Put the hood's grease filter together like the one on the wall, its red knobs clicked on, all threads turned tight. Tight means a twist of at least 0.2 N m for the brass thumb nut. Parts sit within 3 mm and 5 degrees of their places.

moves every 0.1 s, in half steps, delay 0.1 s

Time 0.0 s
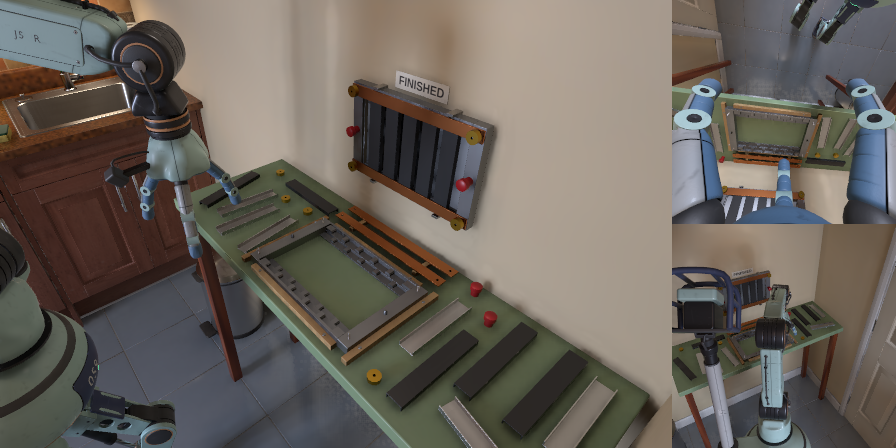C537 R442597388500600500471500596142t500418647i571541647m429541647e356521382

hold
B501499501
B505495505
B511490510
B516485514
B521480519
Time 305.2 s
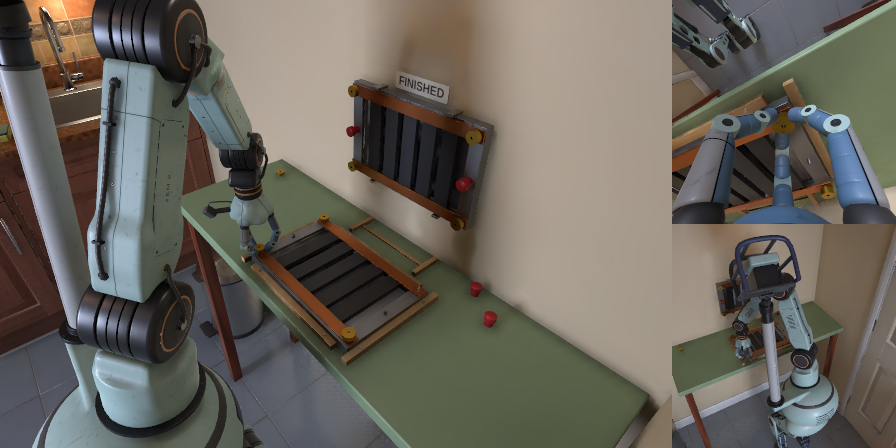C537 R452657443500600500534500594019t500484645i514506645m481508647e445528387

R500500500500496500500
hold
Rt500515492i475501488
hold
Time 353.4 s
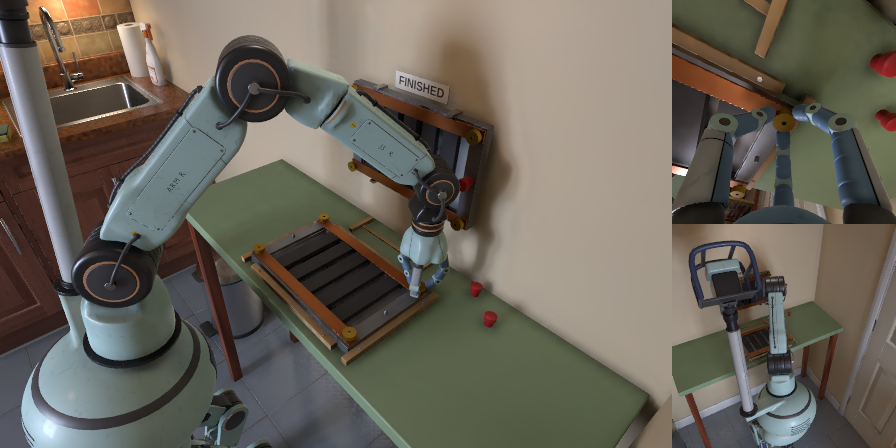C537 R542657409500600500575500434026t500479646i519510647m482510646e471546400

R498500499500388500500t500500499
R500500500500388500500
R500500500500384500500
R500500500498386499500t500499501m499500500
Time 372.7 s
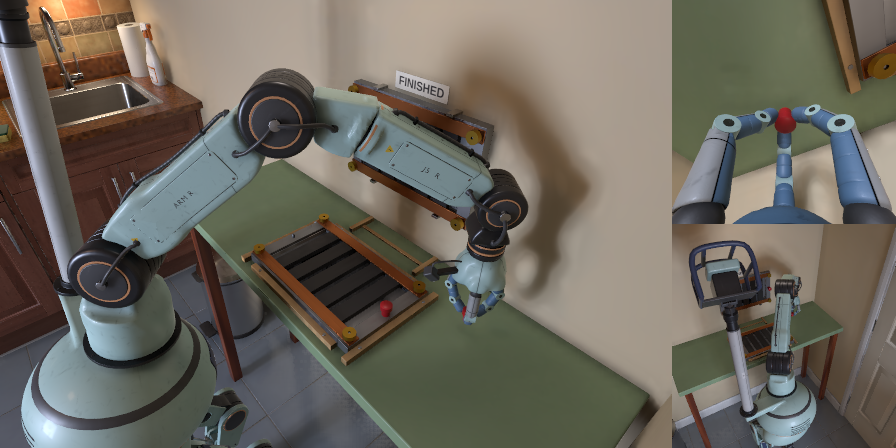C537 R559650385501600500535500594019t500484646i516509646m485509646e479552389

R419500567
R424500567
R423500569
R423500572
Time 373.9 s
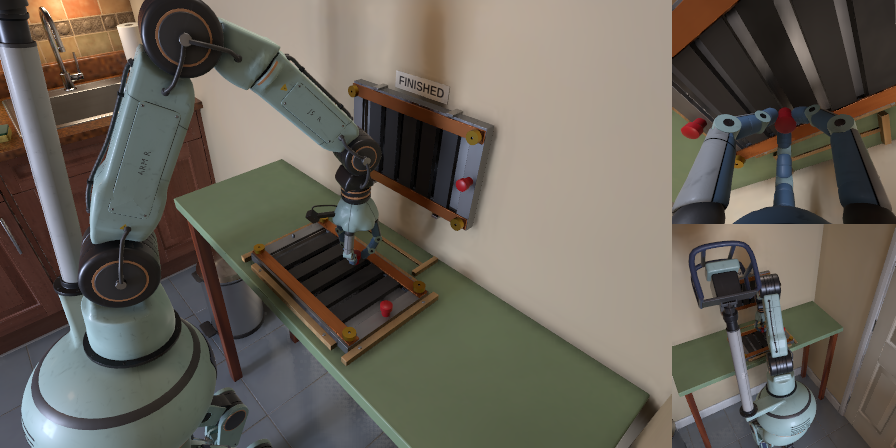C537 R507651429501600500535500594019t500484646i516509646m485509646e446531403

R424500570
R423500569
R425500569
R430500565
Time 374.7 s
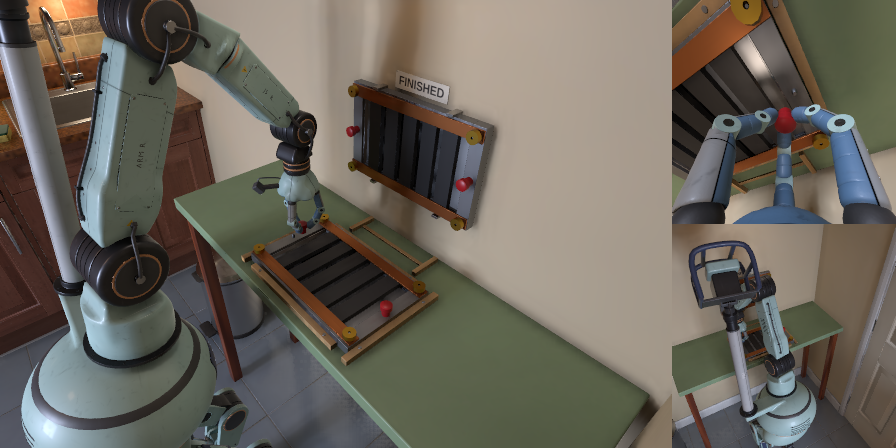C537 R477651457501600500535500594019t500484646i516509646m485509646e436528409

R494504506
hold
hold
hold
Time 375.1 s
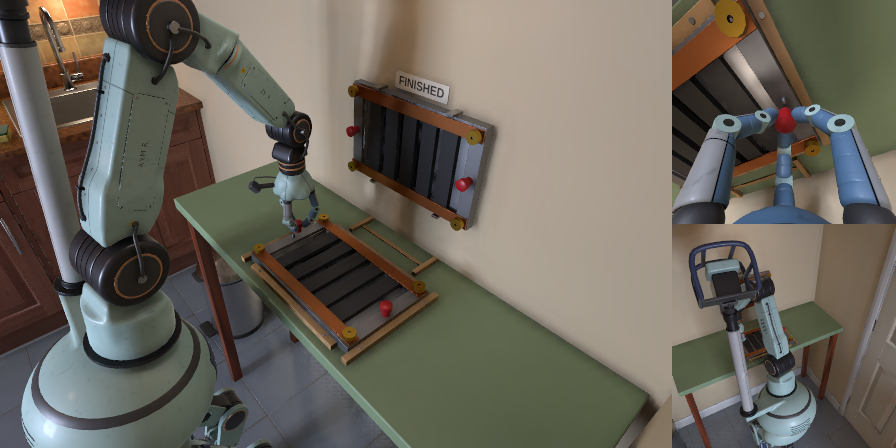C537 R475652459500600500535500594019t500484646i516509646m485509646e436529410

hold
R489506495t500521489i472486482m526484481
R478510493t500527483i465481472m533480472
R482516495m534479471
R494520498t500527483i466480472
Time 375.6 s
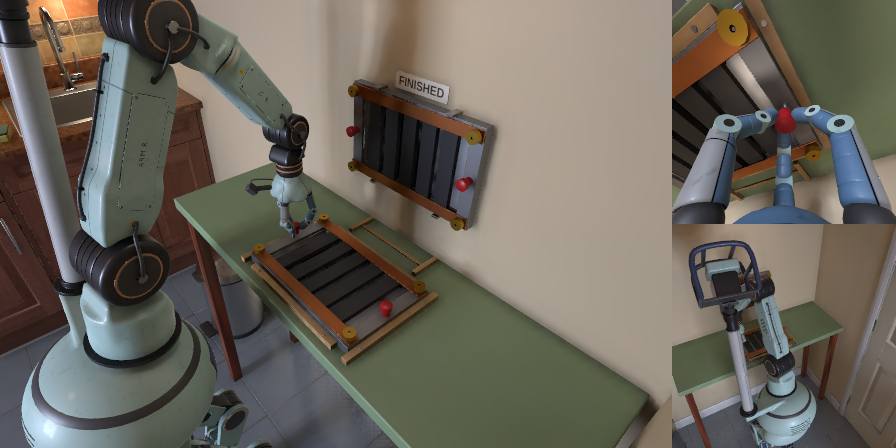C537 R473653458500600500535500594018t500485646i515510645m485509646e435528410

R500520500m534480471
R500514500
R500510500
R500512500
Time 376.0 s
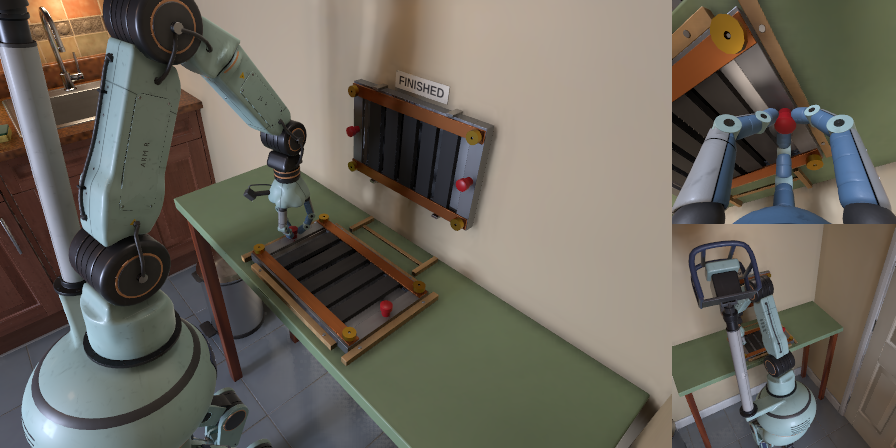C537 R472656458500600500535500594017t500485646i515509645m485508645e436529411

R500512500
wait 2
R500504500
R500498500
R500498500
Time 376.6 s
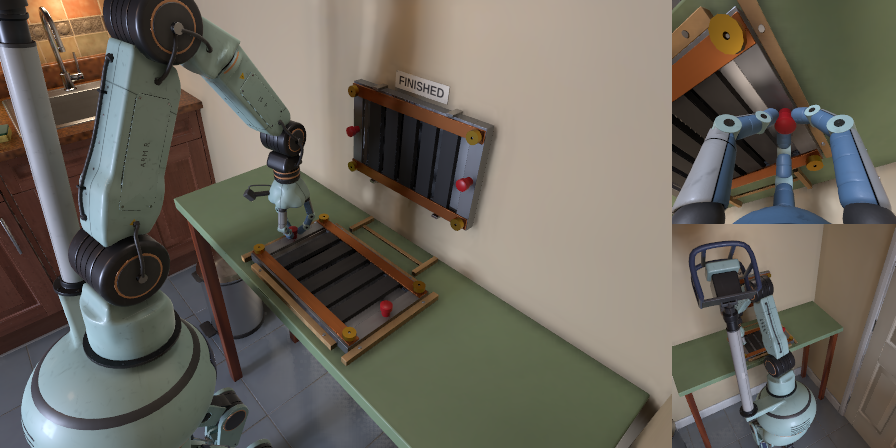C537 R472657458500600500535500594017t500485645i515509645m485509645e436529411

hold
hold
R501496498
hold
R500496500
hold
hold
R500500500
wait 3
Rt500517491i477487486m523487486
R500496500t500503498i496497498m504497498
R501494498t500498500i501501500m499501500
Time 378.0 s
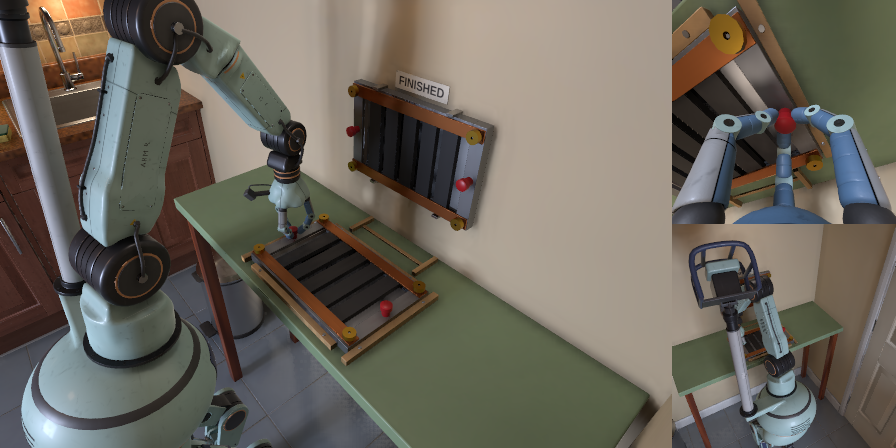C537 R472656458500600500535500594018t500485646i515509645m485509645e436529411

Rt500497500i503502500m497502500
Rt500492500i506504500m494504500
Rt500478500i517510500m482510500
Rt500481500i516509500m485509500
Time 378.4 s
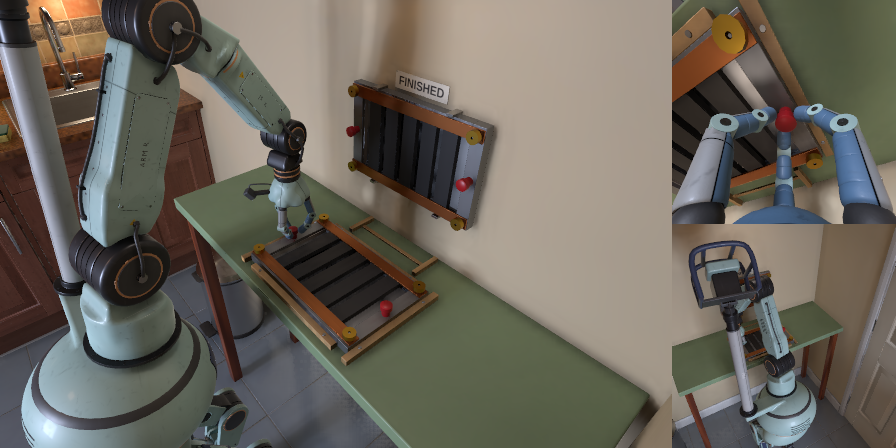C537 R472656457500600500535500594029t500478646i520512646m481511646e436529411

Rt500488500i510505500m489506500
hold
hold
hold
hold
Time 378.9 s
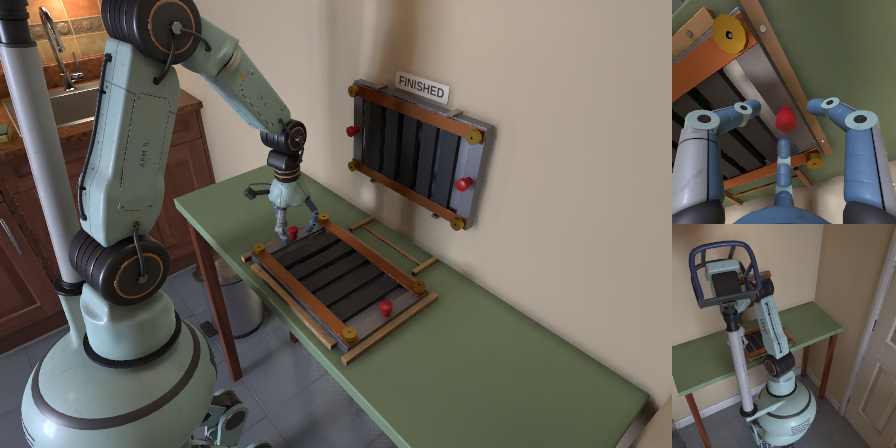C537 R472656458500600500535500594060t500462646i533519646m467519646e436529411

R500492500
R498472499
R499450487500502500500
R498430463500508500500
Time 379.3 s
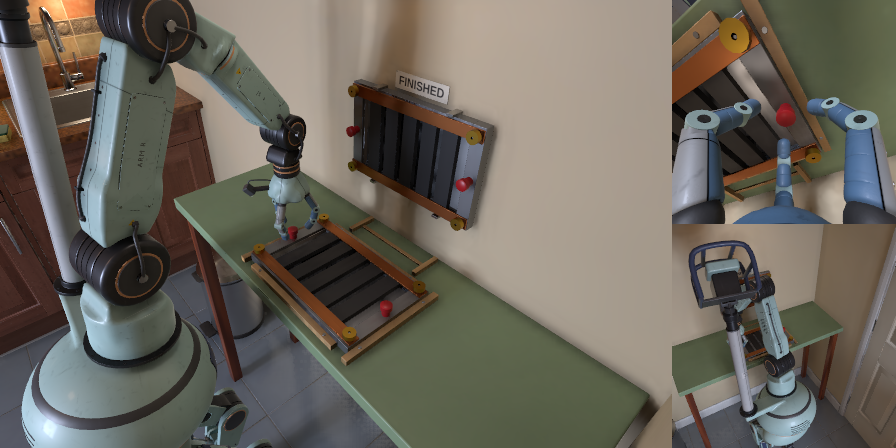C537 R472652457500600500535500594060t500462646i533519646m467519646e435528409

R495424437500512500500
R493430417500516500500
R495440411499516502500
R495448419497516501500
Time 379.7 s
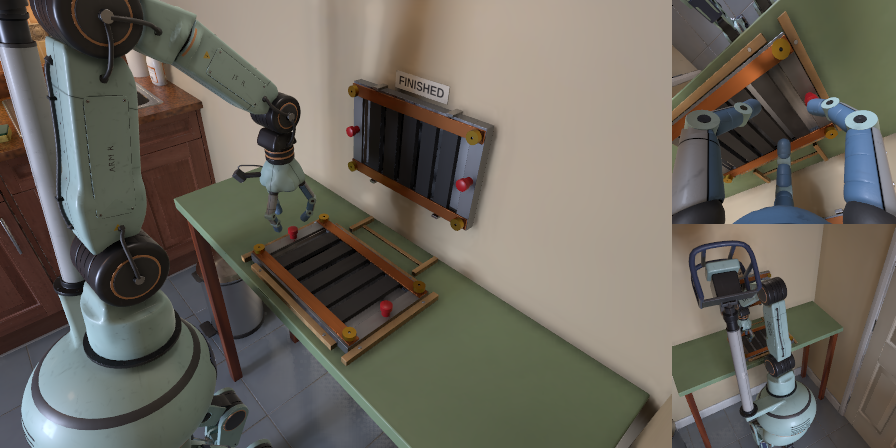C537 R470635441500600501545499589060t500462646i533519646m467519646e420522391

R496458431497514501500
R495472452497510501500
R498484473
R500492488500502500500
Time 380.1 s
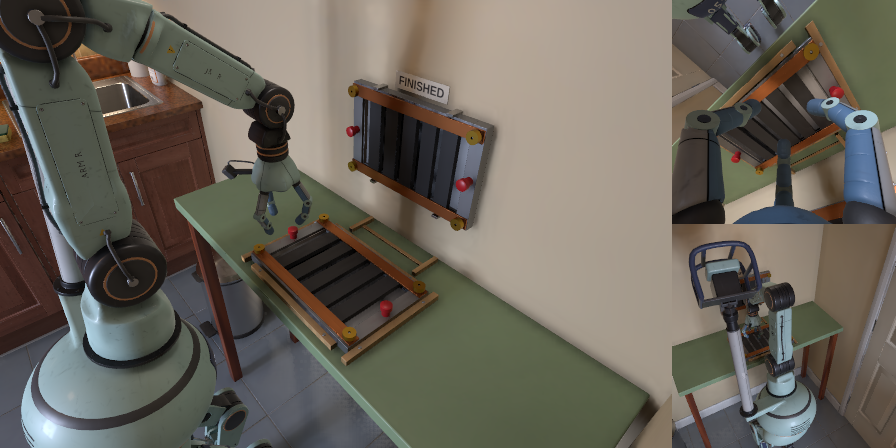C537 R470628430500600500551500586060t500462646i533519646m467519646e411521385

hold
hold
hold
hold
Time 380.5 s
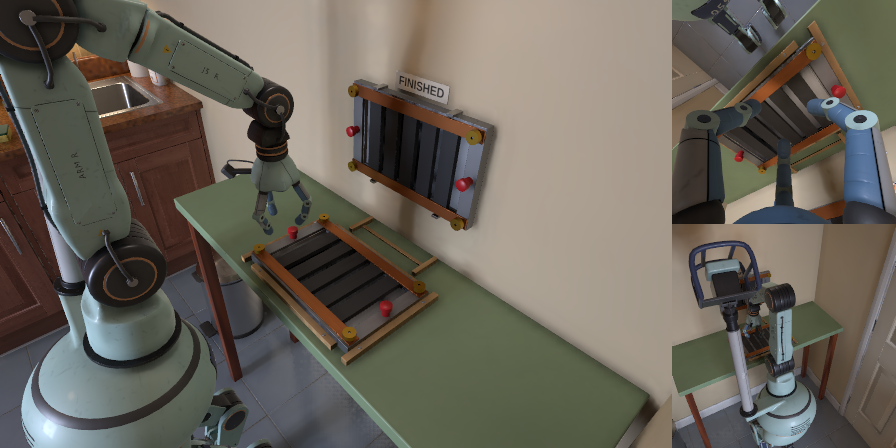C537 R470628429500600500552500585060t500462646i533519646m467519646e410521384

hold
hold
hold
hold
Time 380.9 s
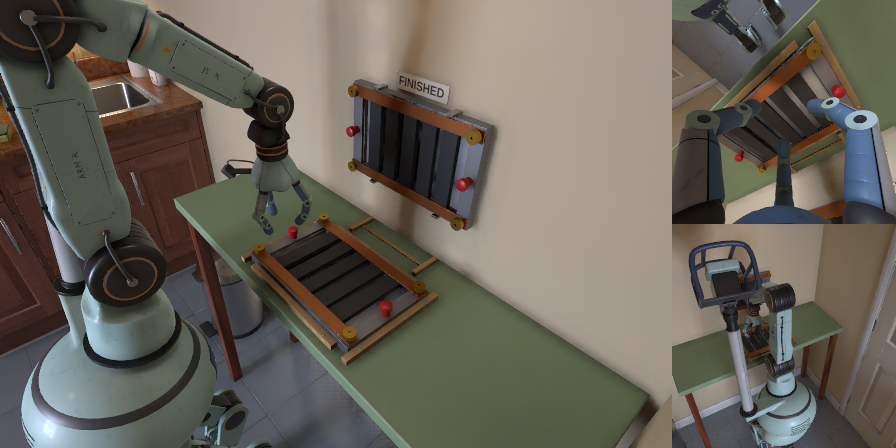C537 R470628429500600500552500585060t500462646i533519646m467519646e410521384

hold
hold
hold
hold
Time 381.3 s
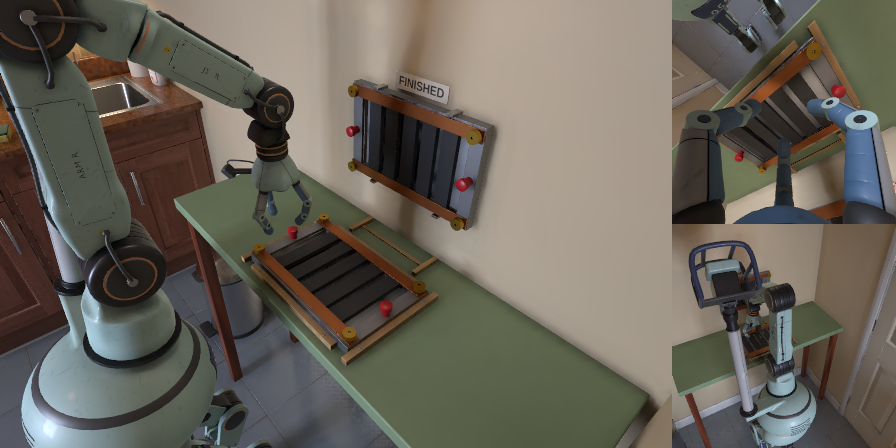C537 R470628429500600500552500585060t500462646i533519646m467519646e410521384

done
